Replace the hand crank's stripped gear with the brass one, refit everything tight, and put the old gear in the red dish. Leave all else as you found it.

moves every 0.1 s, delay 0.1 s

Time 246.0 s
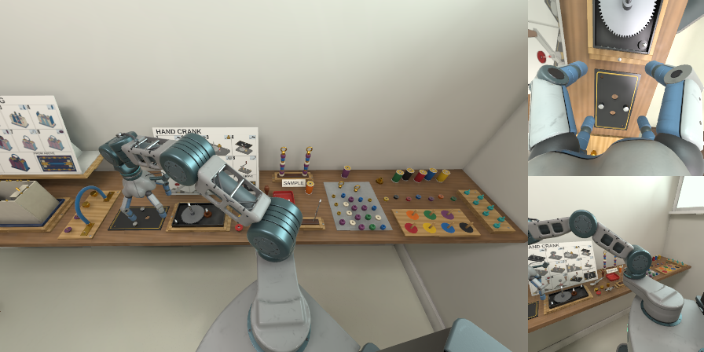C544 R395659378499600501431500428124t500429658i572500657m500572658r428500657e459577348 E457545

R554497500499551499500t500511500i488500500m500488500r512500500
R554498501498551499500t500512500i488500500m500488500r512500500
R553498501498551500500t500512500i488500500m500488500r512500500
R551498500499549500500t500498500i488500500m500488500r512500500
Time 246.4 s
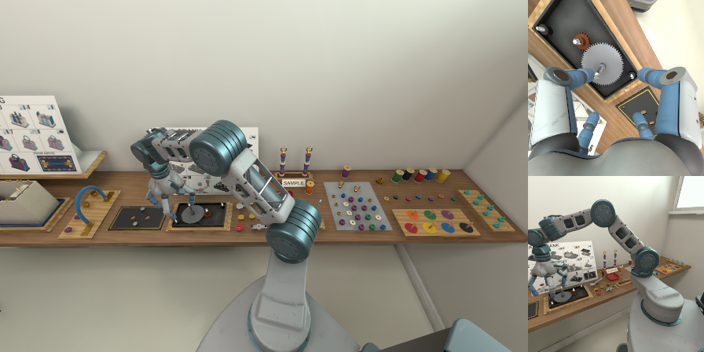C544 R419658378500600501400500496096t500443658i558500657m500558658r442500657e478567345 E457545

R545499501499543499500i488500500m500488500r512500500e534490494
R537500501499535499500i488500500m500488500r512500500
R528500501499526499500i488500500m500487500r512500500
R518500500500518500500i488500500m500487500r512500500
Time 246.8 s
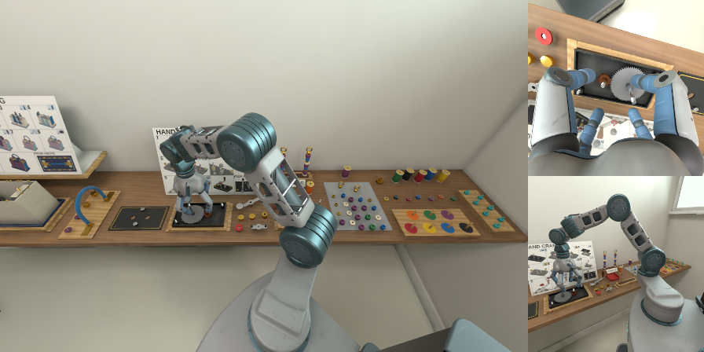C544 R438658379500600500418500557083t500442658i543500658m500544658r457500658e492562343 E457545

R509500500500509500500i488500500m500487500r512500500
Ri488500500m500487500r512500500
Rt500504500i497500499m500497499r503500499
Rt500511499i492500496m500492496r508500496
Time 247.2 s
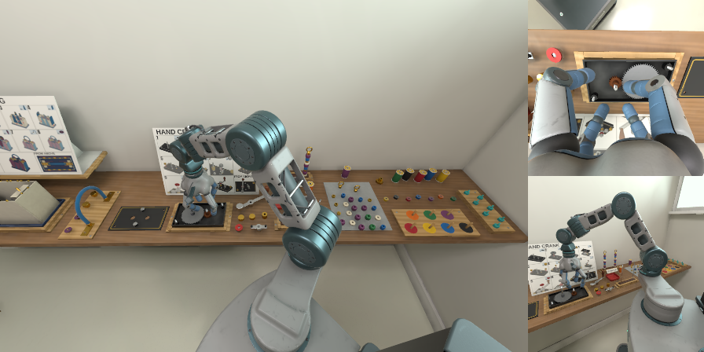C544 R443658378500600500428499570070t500441658i531500658m500530658r469500658e496560342 E457545

Rt500510500i496500500m500497500r504500500
Rt500512500i498500501r502500501
Rt500512500i500500502r500500502
Rt500512500
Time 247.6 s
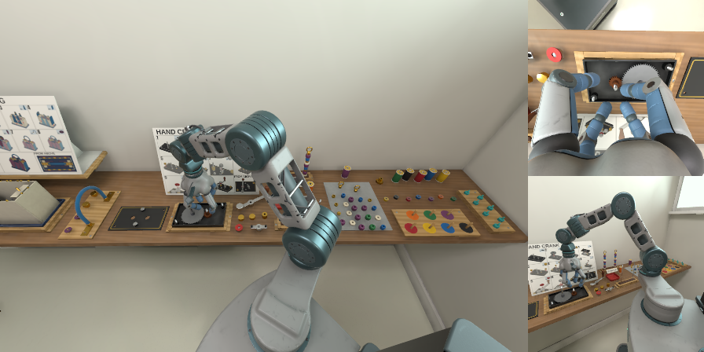C544 R443658378500600500428500570051t500453658i524500657m500523657r476500657e496561342 E457545

Rt500512500
Rt500512500
Rt500509500i499500500m500499500r501500500
Rt500504498i491500496m500491496r509500496
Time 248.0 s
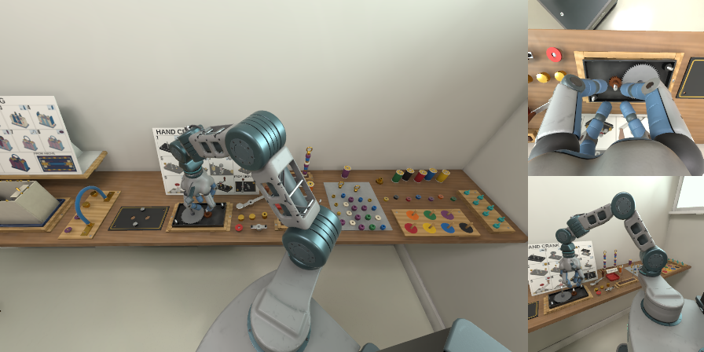C544 R443658378500600500428500569037t500467658i524500658m500524658r476500658e496561342 E457545

R501502500t500504500i499500500m500500499r501500500
R501511500500501500500t500504499i494500498m500495498r506500498
R500521500t500509497i489500495m500489495r511500495
R500526500500500500500t500501500i504500501m500504501r496500501
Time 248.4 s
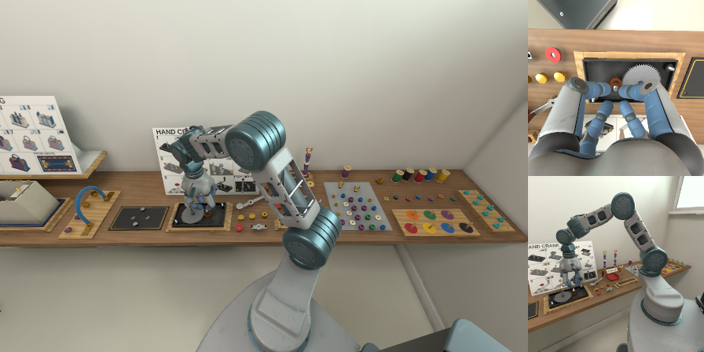C544 R443660379500600500428500570025t500476657i520500656m500520656r480500656e495561342 E457545

R500525500t500498502m500507503
R501519500
R500513500
R500507500
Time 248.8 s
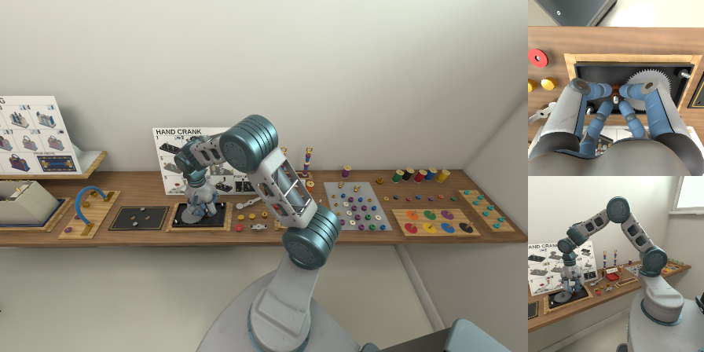C544 R443670378500600500428500570026t500477657i522500657m500522657r478500657e492564344 E457545

Rm500501500
hold
hold
Rt500505500i496500500m500495500r504500500
hold
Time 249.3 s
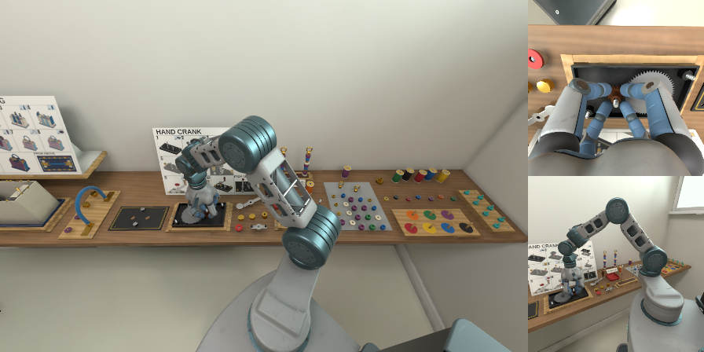C544 R443672378500600500428500570027t500476658i523500657m500523657r477500657e492565345 E457545

Rt500506500i496500500m500495500r504500500
Rt500506500i496500500m500495500r504500500
Rt500506500i496500500m500495500r504500500
Ri496500500m500495500r504500500
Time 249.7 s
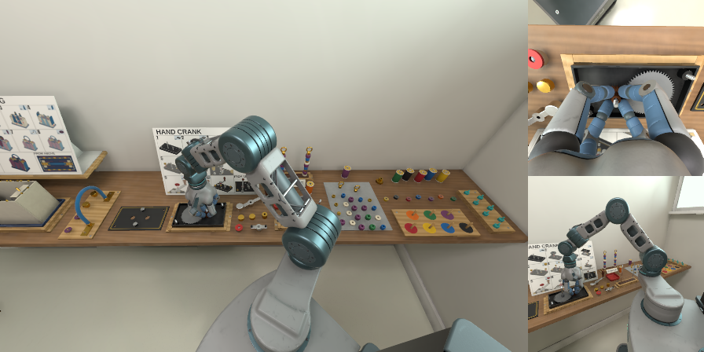C544 R443672378500600500428500570014t500484658i518500657m500517658r482500657e492565345 E457545

Rt500500499i496500500m500500499r504500500
Ri501500500m500500499r504500500
Rt500507497i495500497m500492496r504500497
Rt500513495i486500493m500484493r512500493
Rt500514494i483500491m500482491r515500491
hold
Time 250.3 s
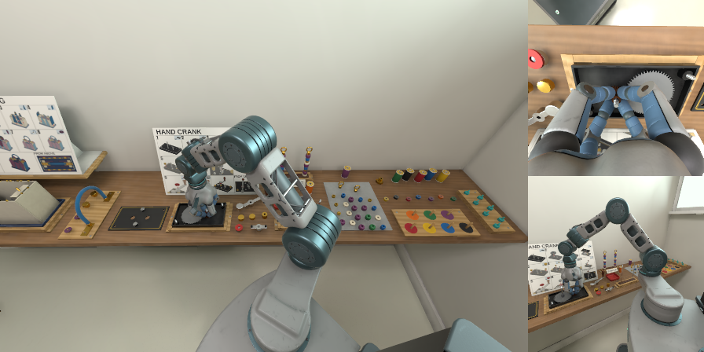C544 R443672378500600500428500570011t500486658i516500657m500516657r485500657e492565345 E457545

Rm500482491
Rm500482490
Rt500513493i484500491m500481490r515500492
Ri483500491
hold
R500494500t500514493i482500490m500480489r516500491
R500483500
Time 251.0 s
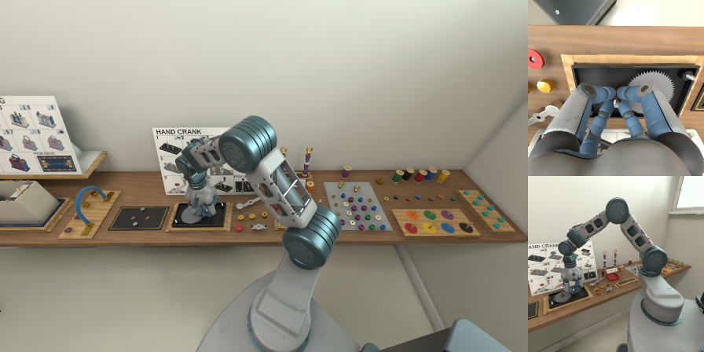C544 R443672378500600500428500570010t500486658i515500657m500515658r486500656e492565345 E457545

R500474500t500516491i480500488m500477487r519500489
R500470500i478500487m500476486r520500488
R503472501500498500500
R508476503500495500500
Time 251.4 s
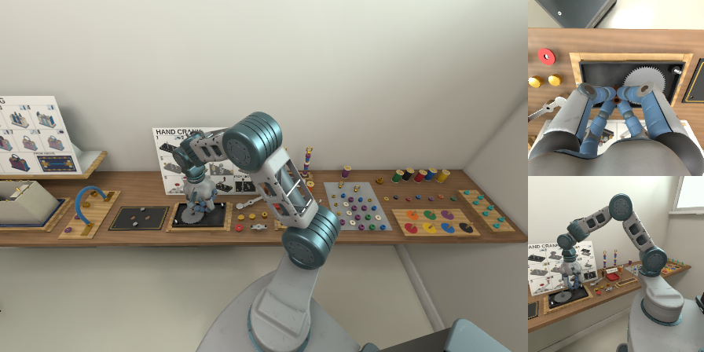C544 R443663378500600500428500570009t500486658i515500657m500515658r486500656e495561343 E457545

R519480505500489499500
R532482508500482499500
R543484511500476500500
R549486513499473500500
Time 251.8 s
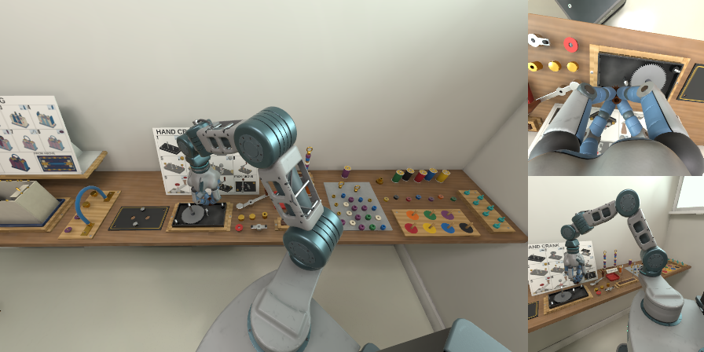C544 R451653381500600501418500557009t500486658i515500657m500515658r486500656e503557340 E457545

R551489514499471499500e532497493
R551492515500470499500
R552494514500470500500
R552494514500470500500
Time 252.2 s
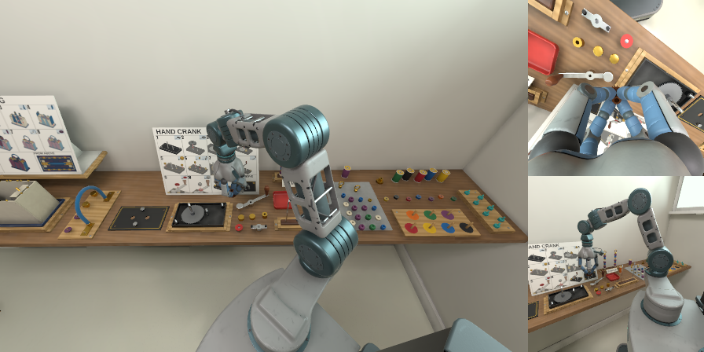C544 R470649386500600500403500524009t500486658i515500657m500515658r486500656e516555336 E457545

R552495514500470499500
R552496514500470499500
R552497514500470499500
R552498514500471500500
